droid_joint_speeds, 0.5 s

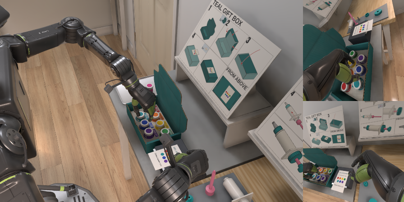R joints 30 69 -15 99 100 -56 32, 510 -319 225, 5 74 -67, 100 -8 -1, 8, tips 16 30 123, 16 63 124, 6 44 73, -10 40 65, -21 39 59. L joints 82 31 -95 99 70 -45 20, 498 5 80, 2 -2 -100, -58 81 -2, 24, tips 15 -20 124, 15 -74 126, 7 -43 74, -10 -40 66, -22 -39 59. Torso joints 356. Base. Camera 227 -794 951, 26 68 -68, 93 -36 -1

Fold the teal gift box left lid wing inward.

[0.01, 0.00, -0.01, 0.01, -0.02, 0.01, 0.02, 0.83, 0.000, 0.000, 0.000, 0.000, 0.000, 0.000, 0.000, 0.000, 0.000, 0.000, 0.000, 0.000, 0.000, 0.000, 0.000, -0.07, 0.46, 0.24, 0.08, 0.52, 0.08, -0.15, 0.75, 0.000, 0.000, 0.000, 0.000, 0.000, 0.000, 0.000, 0.000, 0.000, 0.000, 0.000, 0.000, 0.000, 0.000, 0.000, 0.001, 0.000, 0.000, 0.000]
